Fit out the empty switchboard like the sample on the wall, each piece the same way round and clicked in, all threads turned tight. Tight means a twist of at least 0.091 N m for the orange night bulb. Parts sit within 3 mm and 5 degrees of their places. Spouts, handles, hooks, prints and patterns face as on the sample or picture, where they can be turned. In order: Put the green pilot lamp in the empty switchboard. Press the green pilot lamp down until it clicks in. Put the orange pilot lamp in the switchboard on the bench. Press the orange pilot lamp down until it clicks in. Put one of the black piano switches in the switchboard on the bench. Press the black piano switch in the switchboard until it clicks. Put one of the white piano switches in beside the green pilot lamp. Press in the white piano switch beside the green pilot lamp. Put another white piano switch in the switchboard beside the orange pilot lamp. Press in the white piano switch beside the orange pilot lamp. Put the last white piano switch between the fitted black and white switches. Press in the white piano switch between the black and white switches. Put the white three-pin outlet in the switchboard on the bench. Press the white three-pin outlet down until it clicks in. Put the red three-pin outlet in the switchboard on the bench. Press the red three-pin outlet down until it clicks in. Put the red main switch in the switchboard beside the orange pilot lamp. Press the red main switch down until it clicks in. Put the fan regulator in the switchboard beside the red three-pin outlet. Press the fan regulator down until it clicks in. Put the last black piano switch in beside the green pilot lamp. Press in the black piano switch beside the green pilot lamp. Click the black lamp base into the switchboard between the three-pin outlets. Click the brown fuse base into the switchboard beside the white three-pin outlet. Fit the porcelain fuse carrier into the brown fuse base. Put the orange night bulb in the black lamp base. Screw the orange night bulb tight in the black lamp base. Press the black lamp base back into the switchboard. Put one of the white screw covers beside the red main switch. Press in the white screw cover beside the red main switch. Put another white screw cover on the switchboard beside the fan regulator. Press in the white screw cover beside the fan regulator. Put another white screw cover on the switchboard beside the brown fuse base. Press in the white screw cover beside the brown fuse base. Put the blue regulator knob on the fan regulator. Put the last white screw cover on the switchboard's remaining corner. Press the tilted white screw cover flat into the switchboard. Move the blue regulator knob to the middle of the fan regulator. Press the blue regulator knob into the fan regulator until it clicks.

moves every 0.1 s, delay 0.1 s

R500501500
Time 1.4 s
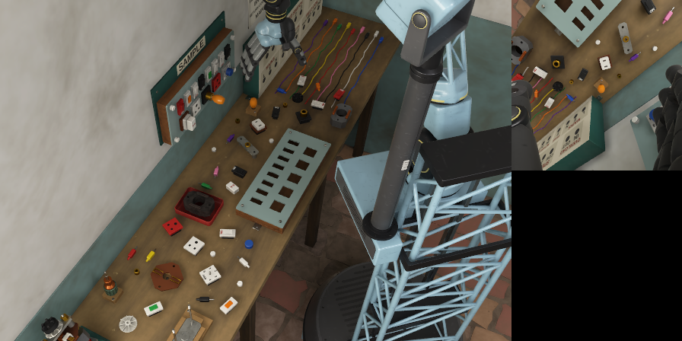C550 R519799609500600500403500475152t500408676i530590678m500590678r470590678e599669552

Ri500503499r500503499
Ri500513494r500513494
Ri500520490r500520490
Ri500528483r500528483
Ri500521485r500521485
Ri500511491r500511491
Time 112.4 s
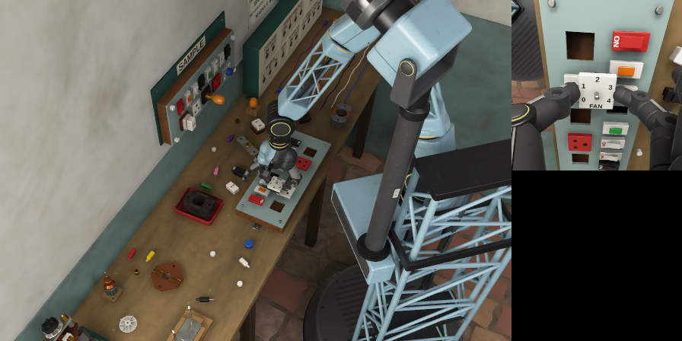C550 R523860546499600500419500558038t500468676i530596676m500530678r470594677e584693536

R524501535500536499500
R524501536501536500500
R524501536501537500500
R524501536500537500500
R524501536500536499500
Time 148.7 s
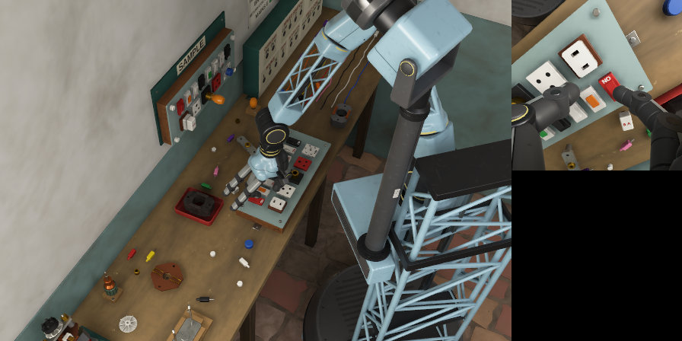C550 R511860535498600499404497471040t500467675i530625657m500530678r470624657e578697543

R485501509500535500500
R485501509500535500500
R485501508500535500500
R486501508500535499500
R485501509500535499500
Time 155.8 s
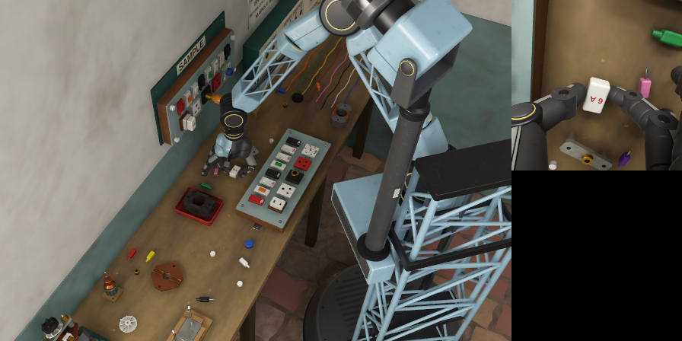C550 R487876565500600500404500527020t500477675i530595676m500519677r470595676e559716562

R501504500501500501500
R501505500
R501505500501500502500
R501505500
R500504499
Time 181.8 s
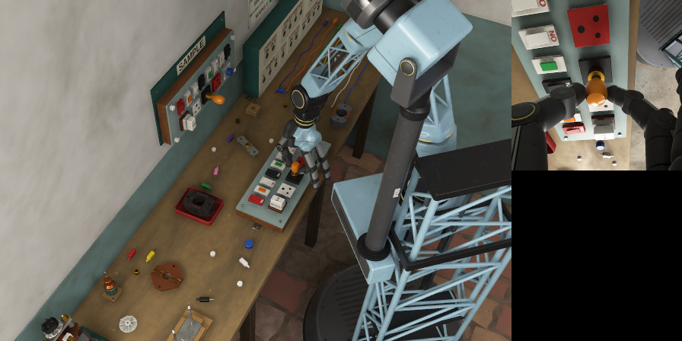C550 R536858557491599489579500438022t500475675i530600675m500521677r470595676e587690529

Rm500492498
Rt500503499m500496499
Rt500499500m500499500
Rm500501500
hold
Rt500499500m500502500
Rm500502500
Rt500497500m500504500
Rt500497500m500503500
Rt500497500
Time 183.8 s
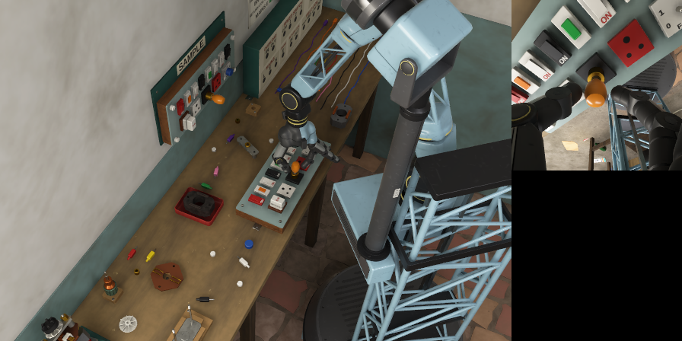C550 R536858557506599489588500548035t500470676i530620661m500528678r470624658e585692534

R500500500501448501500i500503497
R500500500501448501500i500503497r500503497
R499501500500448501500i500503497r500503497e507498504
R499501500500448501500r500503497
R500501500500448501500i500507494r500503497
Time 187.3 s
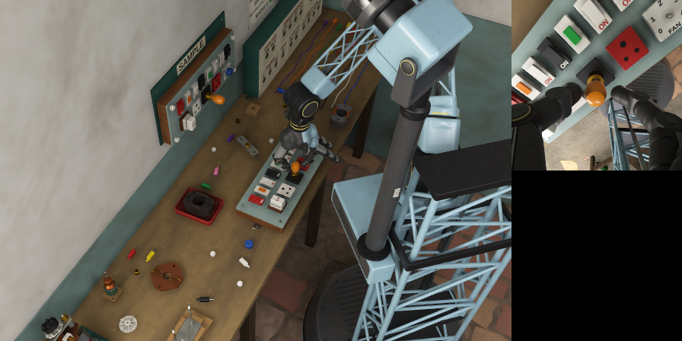C550 R536858557500600500595500530035t500470676i530625657m500528678r470625657e621723598

hold
Rt500503500m500497500
Rt500505500m500496500
Rm500496500
Rt500504500m500496500
Rt500499500m500496500
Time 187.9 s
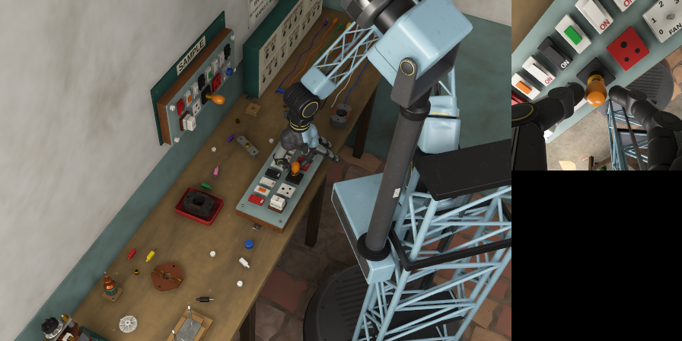C550 R536858557500600500596500529026t500474676i530625657m500523678r470625657e621722597

Rt500499500m500496500
Rt500501500m500499500
Rt500505499i500497502m500495498r500498502
Rt500508498i500493506m500491497r500493506
Rt500508498i500493506m500489496
R500501500500505500500i500492506r500492506
R500501500500515500500t500508498i500492506m500489496r500492506
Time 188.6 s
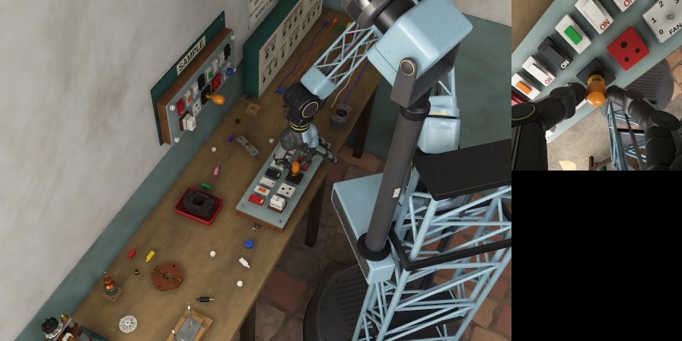C550 R536858557500600500596500526023t500475676i530617663m500521678r470618663e621722597

R500502499500527500500i500492506r500492506e498487487
R500502499500538500500i500492505r500492505
R500502499500545501500i500492505r500492505
R500502499500547501500i500492505r500492505
R500502499499548500500i500492505r500492505
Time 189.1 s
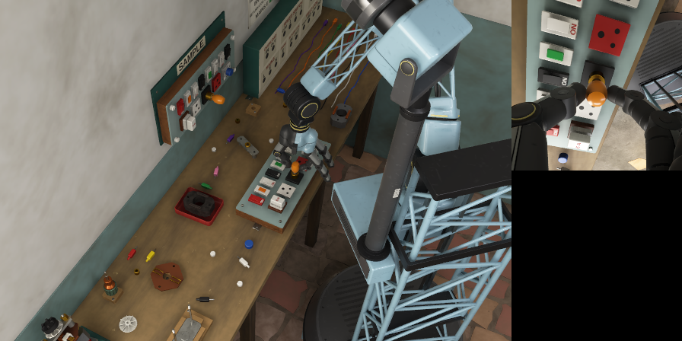C550 R536858557500600501590501456023t500475676i530605671m500521677r470605671e616711585

R499502499499548500500i500492504r500492504
R499502499500548500500
R499502499500549500500i500496502m500489497
R498502499500549500500i500497501r500496501
R498502500500550500500
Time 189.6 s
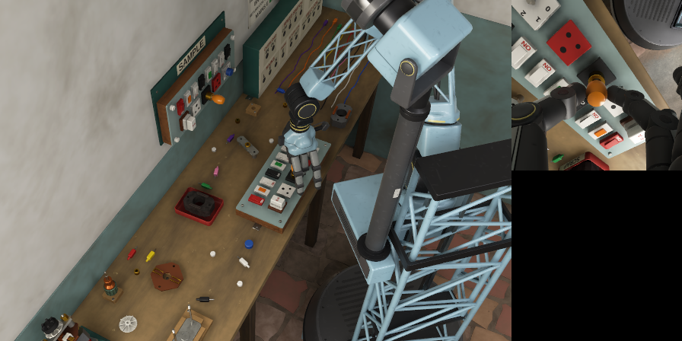C550 R536858556500600500519500402023t500475676i530596676m500521677r470596675e608700568

R498503500500550500500
R498503500500550500500
R498502501500550500500
R498502501500551501500
R498503501500551501500e491493482
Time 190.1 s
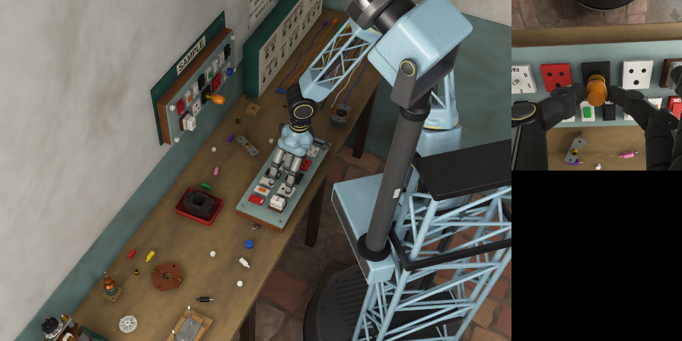C550 R536858557500600500430500429023t500475676i530595676m500521678r470594676e601694554

R499503501500550500500
R499503501500550500500
R499502501500550500500
R500502501500549500500
R500503501500548500500
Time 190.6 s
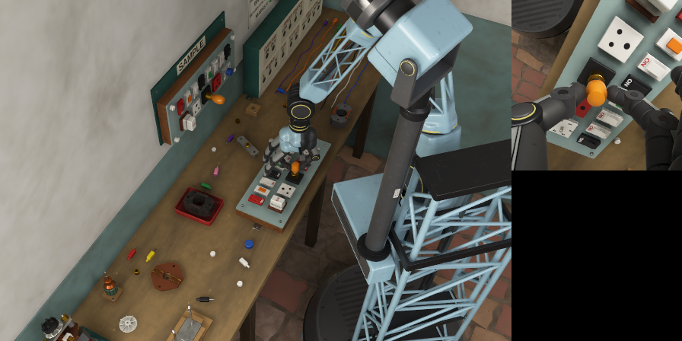C550 R536858557500600500401500516023t500475676i530595676m500521678r470594676e596692545

R500503501500548500500
R501503501500548500500
R501503501500548500500
R501503501500548500500
R501503501500548500500
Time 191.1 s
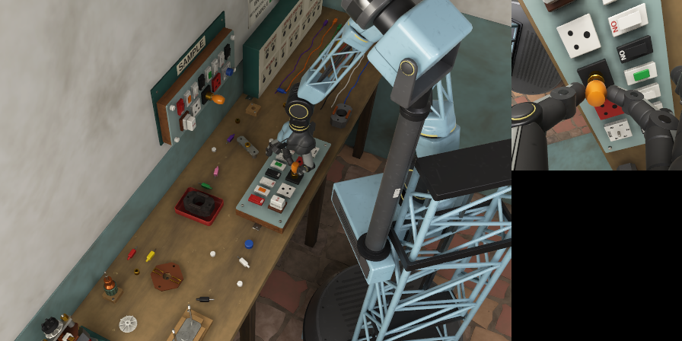C550 R536858557500600500453500589023t500475676i530595676m500521678r470594676e592690537

R501503500500547500500
R502503500500546500500
R502503500500546499500
R502503499500546499500
R502503499500546500500
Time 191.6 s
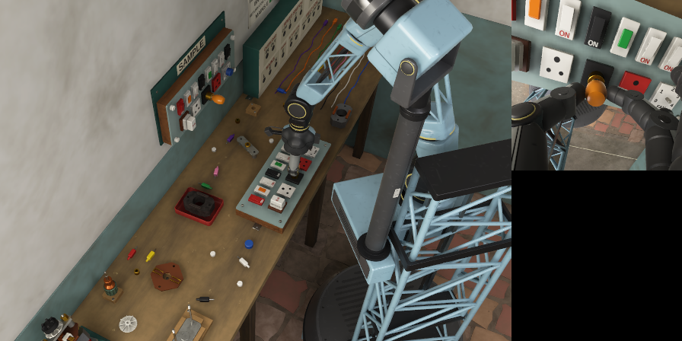C550 R536858557500600500540500592023t500475676i530595676m500521678r470594676e589690531

R502503499500546500500
R501503499499546499500
R501503498499546499500
R501503498500545499500
R501503498500545500500
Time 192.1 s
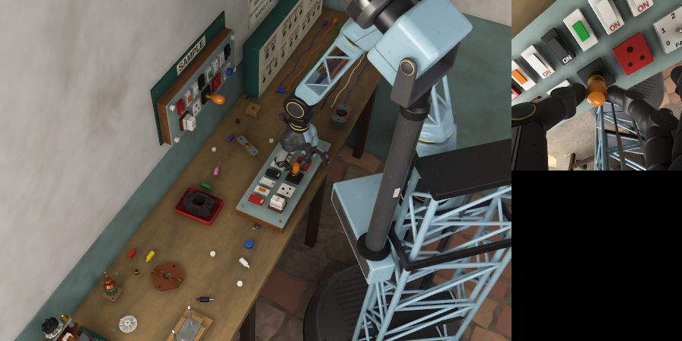C550 R536858557500600500596500528023t500475676i530595676m500521678r470594676e586690526

R501503498500544500500
R501503498500537499500e498500494
R500503498500527499500
R501503498500514499500
R501503498500504500500
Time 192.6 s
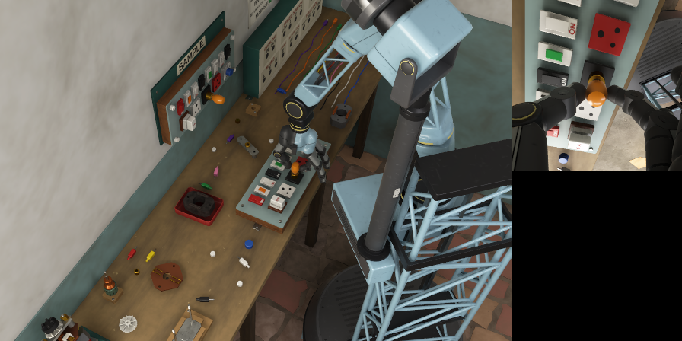C550 R536858557500600500595500469023t500475676i530595676m500521678r470594676e584690523

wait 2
Rt500505498m500493498
Rt500502500m500498500
Rt500499500m500501500
hold
Rt500499500m500501500
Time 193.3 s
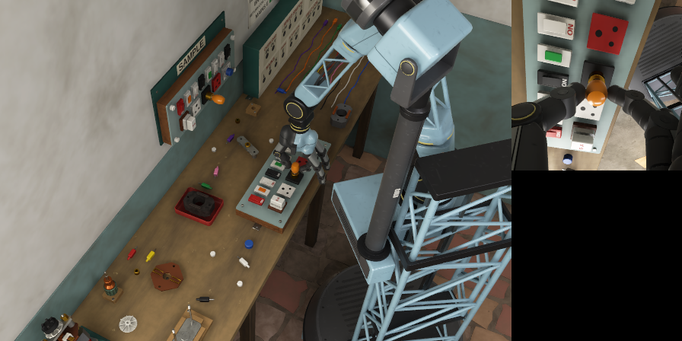C550 R536859557499600500595501469025t500474676i530595676m500523678r470594676e584690523

Rt500499500
Rt500497500i500504498m500504500r500504498
Rt500495500
R500501500
Rt500498500i500512493m500502500r500512494
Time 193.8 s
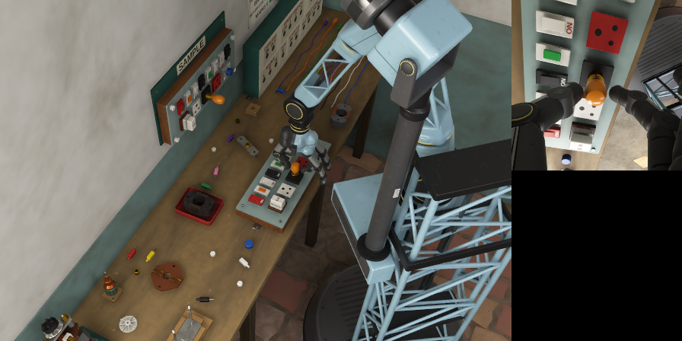C550 R536859556500600500595500469034t500470676i530598674m500526678r470597674e584690523

R500501500500497500500i500516491r500515492
R500501500500488500500i500516490m500501500r500519488
R501501500500476500500i500512492r500514491
R501501501500465500500i500510492r500511492
R501501501500457500500i500508494r500507494
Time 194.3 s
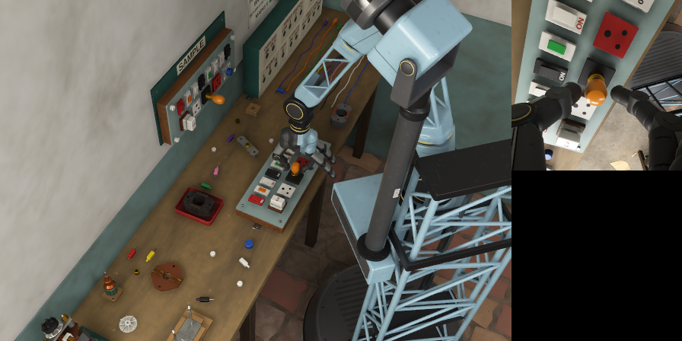C550 R536859557500600500600500502035t500469676i530618662m500528678r470620661e585690525

R500501501500454500500i500506495
R500501500500454500500
R500501500500454500500
R500501501500454500500
R500501501500455500500
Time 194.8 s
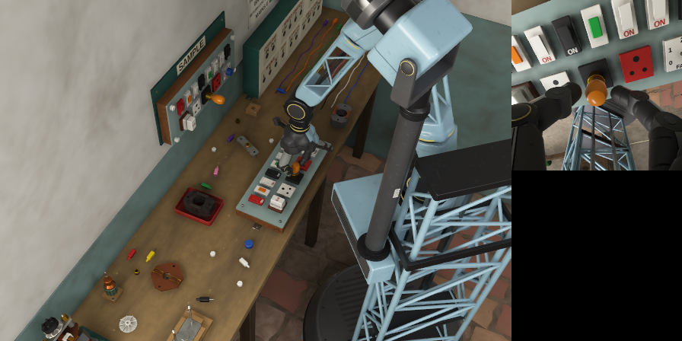C550 R536859557500600500561500579035t500469676i530624657m500528678r470624657e588690530

R500501501500455500500r500501500
R500501501500454500500
R500501500500453500500
R500501500499453500500
R500501500499452500500e509500514
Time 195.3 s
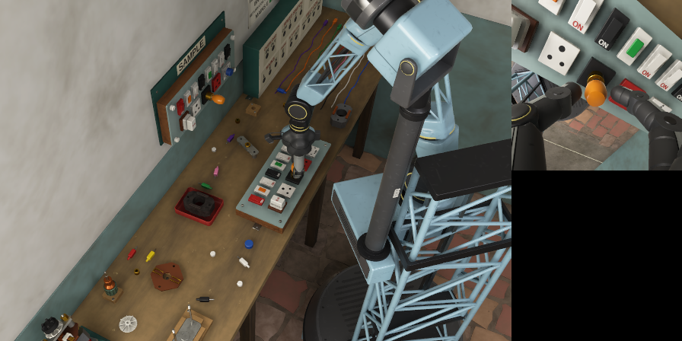C550 R536859557500600500477500597035t500469676i530624657m500528678r470625657e591691536

R499501501500452500500
R499500501500452500500
R499500500500452500500
R500501500500453500500
R500502499500453500500
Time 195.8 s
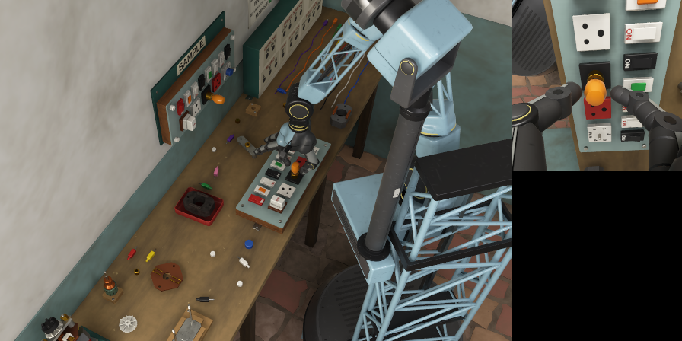C550 R536858557500600500409500541035t500469676i530624657m500528678r470625657e594691542

R500501500500452500500e511503516
R500501500500451500500
R500501500500450500500
R499501499500450500500
R500501500500450500500
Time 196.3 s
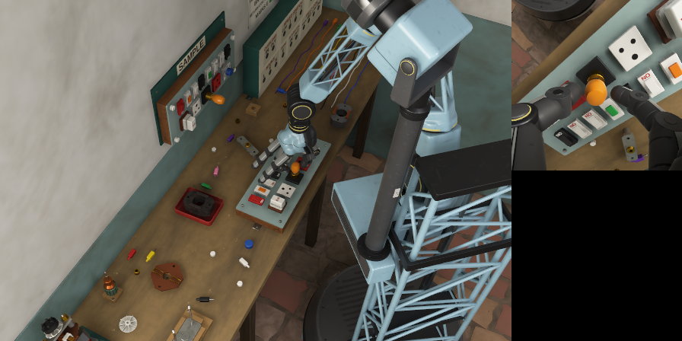C550 R535858557500600500414500450035t500469676i530624657m500528678r470625657e599694552

R500501500500450500500
R500501500500450499500
R501502499500450499500
R500502500500450500500e516512528
R500501500500450500500
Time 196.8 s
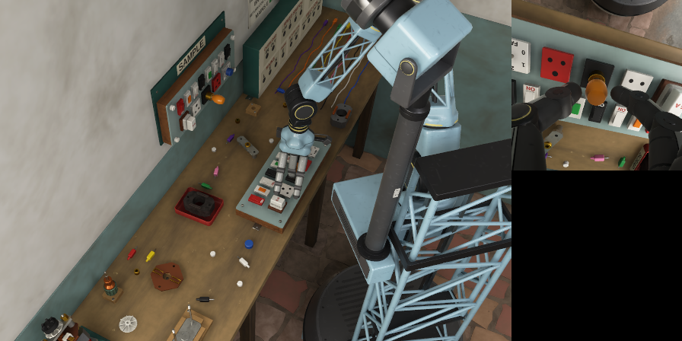C550 R535859556500600500492500400035t500469676i530624657m500528678r470625657e606699565

R501501500500450500500
R501501499500451500500
R501501500500452500500
R501501500500452500500
R500502500500452500500
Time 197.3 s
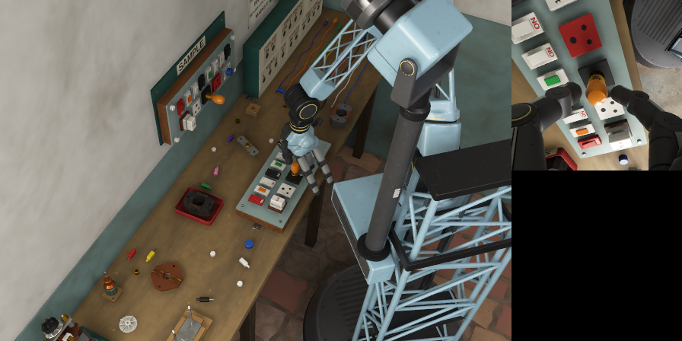C550 R536858556500600500576500435035t500469676i530624657m500528678r470625657e614708581

R500502500500453499500
R500501501500453499500
R501501501500455500500
R501501500500462500500e511521523
R500501500500471500500
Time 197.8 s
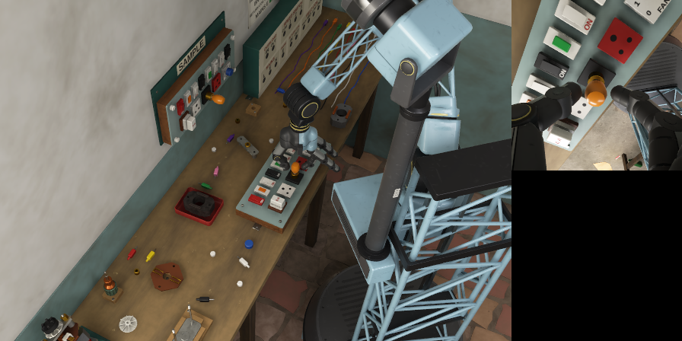C550 R536858557500600500599500515035t500469676i530624657m500528678r470625657e620721596

R499501500500484500500
R500501500500495500500
hold
R500502500500500500500
Rt500502500m500499500
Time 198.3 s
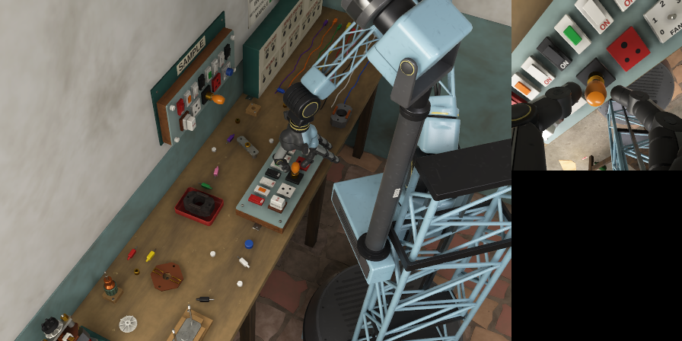C550 R536858557500600500596500530035t500469676i530624657m500528678r470625657e621724599

Rt500506500m500495500
hold
Rt500506500m500495500
Rt500503500m500495500
Rt500500499m500495500
Rt500506498i500500501m500494498r500499501
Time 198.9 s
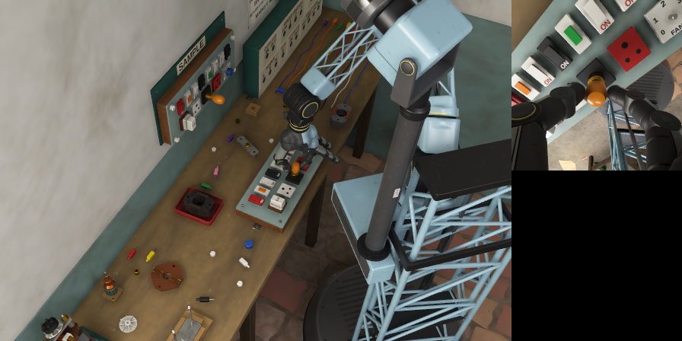C550 R536858557500600500596500530025t500474676i530624657m500522679r470625657e621724599

Rt500516494i500495504m500480491r500496504
Rt500525490i500493506m500467484r500493506
Rt500527488i500492506m500464481r500491507
R501500500500501500500i500492506m500464481r500490507
R501500499500510500500t500526489i500492506r500494505
R501500499500521500500i500492505r500498501
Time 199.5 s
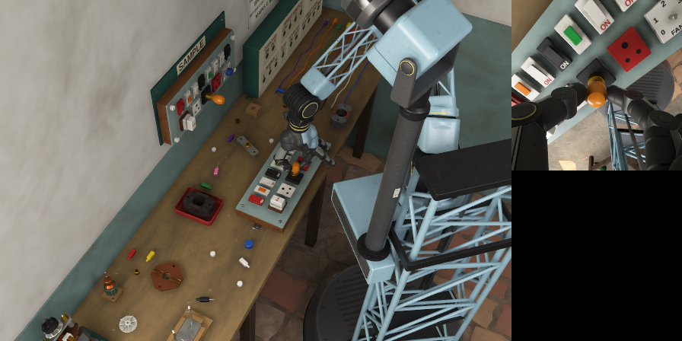C550 R536859557500600500596500527021t500476675i530615665m500520677r470609669e620723598

R500501499500533500500i500492505
R500501499500541500500i500492505r500499501
R500501499500545500500i500492505r500494503
R500501498500547501500i500492505m500463481r500494503e492477472
R500501498500548501500i500491504r500497502
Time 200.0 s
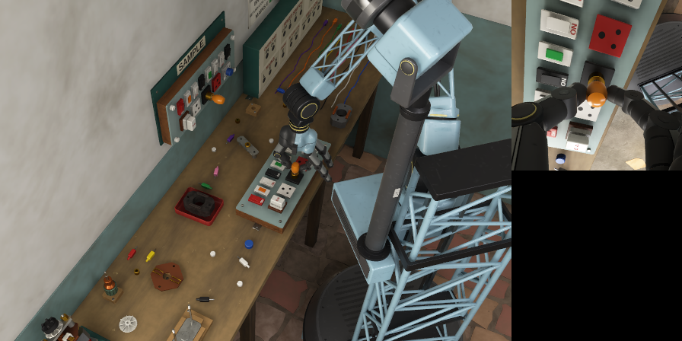C550 R536859557500600500591500458021t500477675i530603672m500521677r470605672e615711585

R499502499500549500500r500495502
R498502499500549500500
R498501499500549500500i500499501r500497501
R498502499500550500500r500496502
R499502500500551500500
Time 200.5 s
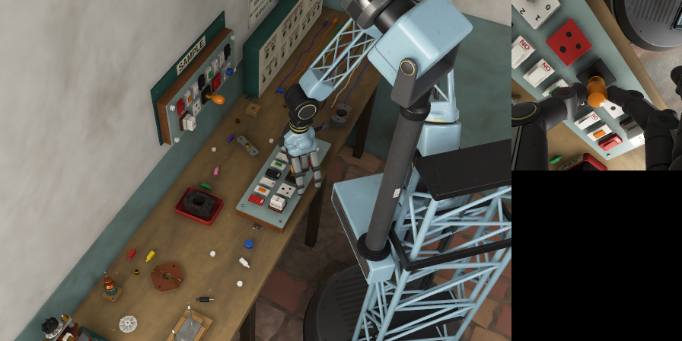C550 R536859556500600500520500402021t500477675i530595676m500520677r470599674e607700568

R499503501500551501500
R499503501500551501500
R499503500500552500500
R499503501500552500500
R499503501500551500500
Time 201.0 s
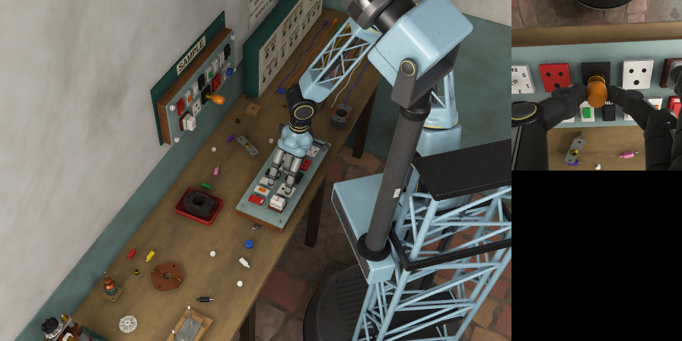C550 R535859557500600500429500429021t500477675i530595676m500520677r470596676e600694554

R500503501500550500500
R500503501500550500500
R500503501500550500500
R500503501500549500500
R500503501500549500500
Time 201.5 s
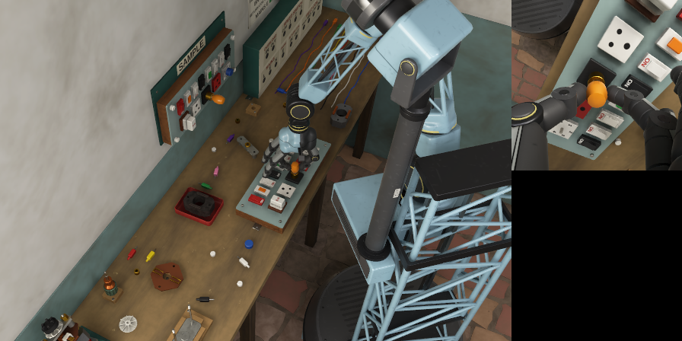C550 R536859557500600500402500517021t500477675i530595676m500520677r470596676e595692544

R501503501500550500500
R501503501500549500500
R501503500501547500500
R501503500501547500500
R502503500500547500500
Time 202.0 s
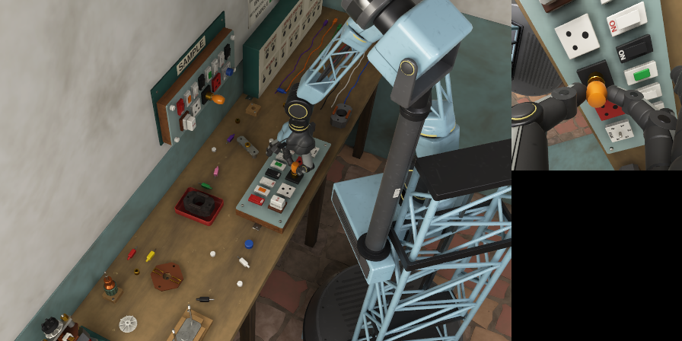C550 R536859557500600500455500589021t500477675i530595676m500520677r470596676e591691537

R502503500500547500500e497499492
R502503500500547500500
R502503500500547499500
R502503499500547499500
R501504499500547500500
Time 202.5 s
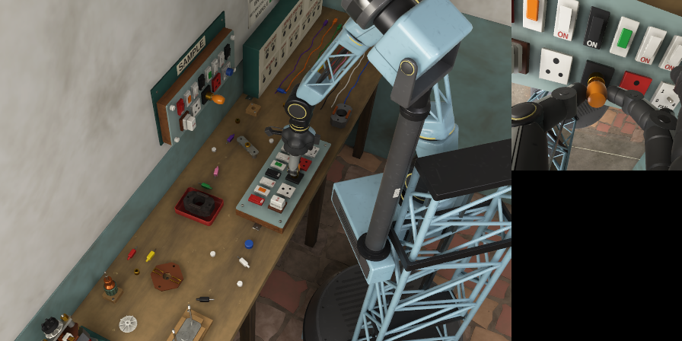C550 R536859557500600500542500591021t500477675i530595676m500520677r470596676e588690532

R501503499500547500500
R501503498500547499500
R501504498500547499500
R501503498500547500500
R501503498500541500500
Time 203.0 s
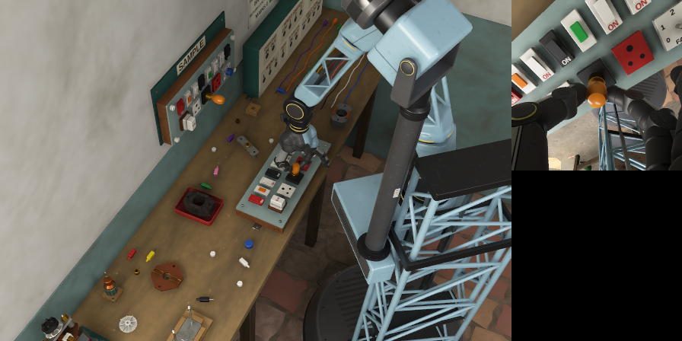C550 R536859557500600500597500523021t500477675i530595676m500521677r470596676e585690526

R501504499499532500500
R500504499499519500500
hold
hold
Rt500522491m500466484r500499500
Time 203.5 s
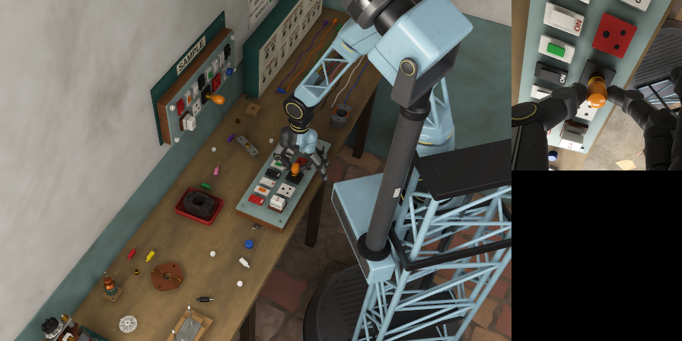C550 R536859557500600500599500483021t500477675i530595676m500521677r470596676e584690524

Rt500510496m500484494
R500503499500501500500t500499500m500499500r500501500
Rm500500501r500501500
R501503499t500499500m500499500
Rm500500499
Rt500498500m500501499
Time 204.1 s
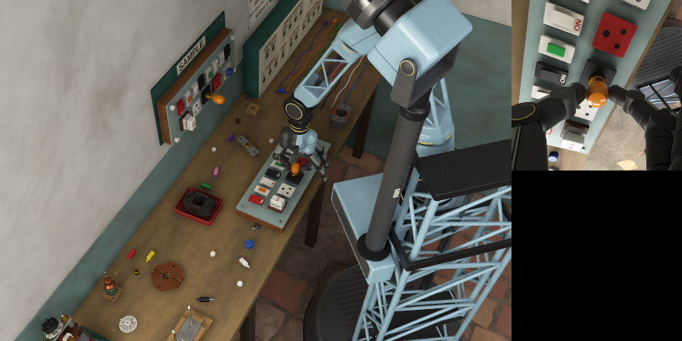C550 R536859557500600500598500482025t500475676i530595676m500523678r470596676e583690524

Rt500497500m500502499
Rt500497500m500502500
Rm500501500
Ri500512494m500501500r500512494
R500503500500495500500i500519490m500501500r500517490
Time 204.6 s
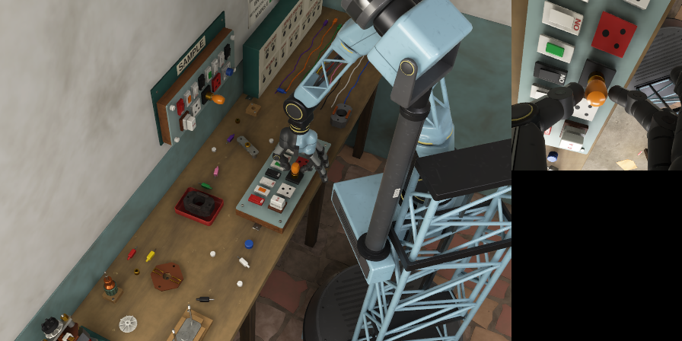C550 R536859556500600500598500483030t500472676i530595676m500525677r470596676e583690524

R500506500500489500500i500518489r500516490
R500510500500481500500i500513491r500513491
R501513501500473500500i500506495m500501500r500513490
R501512501500473500500i500508494r500510492
R500509500500480500500
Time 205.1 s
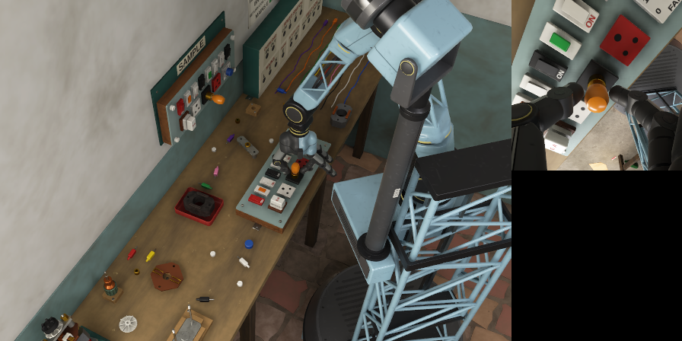C550 R536864557500600500599500516031t500472676i530615665m500526678r470620661e580692529

R500510500500490500500r500503497
R500514500500496500500i500505496
R500517500i500505496
R501519500t500499501i500505495m500502501
R501521500t500503500i500502498m500493499r500502498
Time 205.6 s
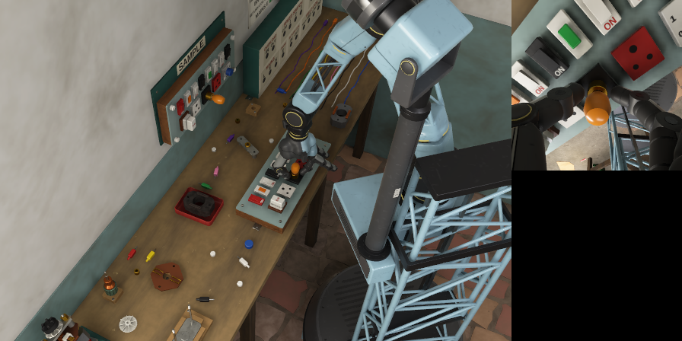C550 R536867557499600500595501530032t500473674i530622660m500528676r470621660e577694532

Rt500511498i500499501m500481496r500499501
Rt500519494i500497503m500468489r500496503
R502520500500501498500t500523492i500494505m500465486r500493505
Rt500521493i500492506m500468487r500492506
Rt500516496m500474491r500493505
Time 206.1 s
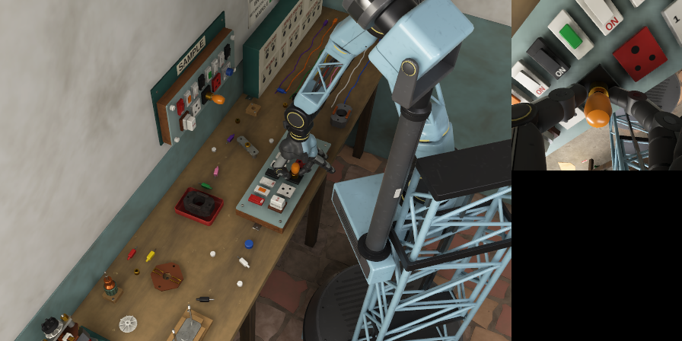C550 R536868557497600500595503530020t500478672i530616664m500521673r470615665e578694533

R501509500t500507499i500499500m500488497r500499500
R501497500t500499500i500505496m500500501r500505497
R501486500t500499500m500501500
R500476500t500499499i500503498m500501499
R501475500i500502499m500501499
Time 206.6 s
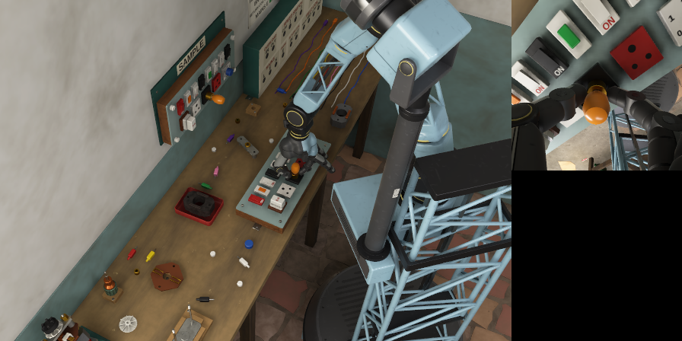C550 R536864557499600500595501530022t500476672i530616664m500522675r470616664e583691528

R501479500t500498500m500502500
R500481500m500502500
R500481500t500497501i500501499m500503501r500502499
R500488500t500495502i500504497m500505502r500505496
R500496500t500493503i500505495m500506503r500505495
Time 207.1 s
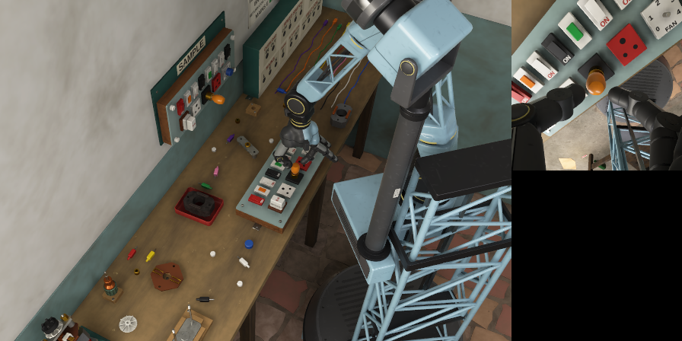C550 R536852557500600500596500529029t500473673i530618663m500525675r470619662e592687523

Ri500505496m500505502r500505496
Rt500496502i500504496m500504502r500505496
Rt500497501
Rt500493502m500506502
Rt500478506i500505496m500521505
